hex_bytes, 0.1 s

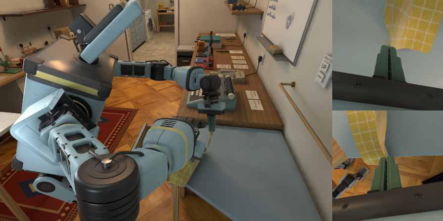R 76 553 510, 19 94 29, 84 -1 -54, 2. L 189 554 687, 5 93 -35, -81 24 53, 2. Base. Camera 1459, -2 55 84, 100 4 0

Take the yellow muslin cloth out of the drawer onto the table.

7D58198527B78067E6FFF7F47FB85F82F80180FFFF800800800
